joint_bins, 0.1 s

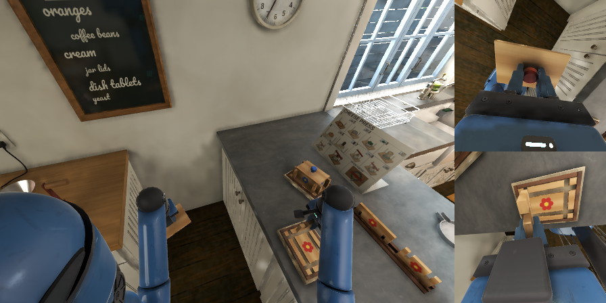R joints -10 19 106 0 -115 60, 546 -133 164, 18 3 -98, -75 -64 -15, 15. L joints 30 -6 133 0 -114 -150, 361 378 143, 20 11 -97, 85 -51 11, 29. Torso joints 816. Base. Head 22 42. Camera 109 32 833, 69 28 -67, 37 -93 0

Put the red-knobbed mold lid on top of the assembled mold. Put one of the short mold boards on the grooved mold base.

128 128 128 128 128 128 0 128 128 128 128 128 128 0 128 131 129 128 128 128
